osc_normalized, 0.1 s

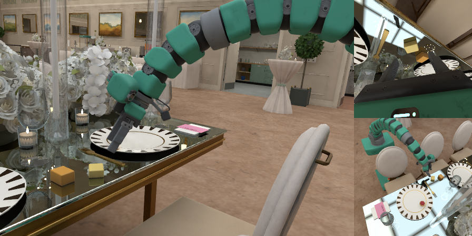R 761 311 94, 32 36 -88, -75 66 0, 78. Camera 241 805 334, 53 -82 -23, -83 -56 7

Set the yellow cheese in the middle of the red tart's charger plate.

[0.020, 0.041, -0.023, 0.000, 0.000, 0.000, -0.42]
